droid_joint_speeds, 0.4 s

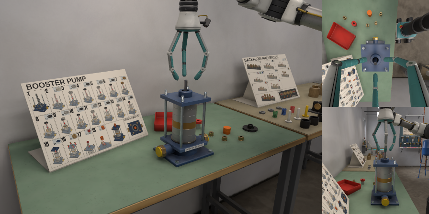R joints 110 -4 -81 86 106 -98 -53, 488 209 288, 0 0 -100, -82 57 0, 60, tips 0 -36 199, 31 18 199, -32 18 199. Torso joints 317. Camera -149 811 458, 75 -58 -31, -61 -79 1

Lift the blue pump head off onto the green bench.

[-0.14, 0.03, -0.12, 0.13, -0.13, 0.13, 0.05, 0.66, 0.000, 0.000, 0.000, 0.000, 0.000, 0.000, 0.000, 0.000, 0.000, -0.001]
